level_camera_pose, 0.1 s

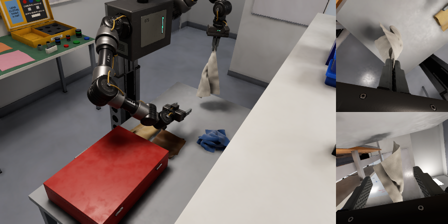R 133 809 1120, 54 20 81, -83 0 55, 80. L 291 552 1328, -2 100 -3, -100 -2 -1, 3. Base. Camera 941, 4 60 80, 100 -7 0
R533702530554520581417500555080 L573638582498600497400498499003 B500500500

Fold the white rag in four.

R535702532555518582417500555080 L573638582498600497401499515000
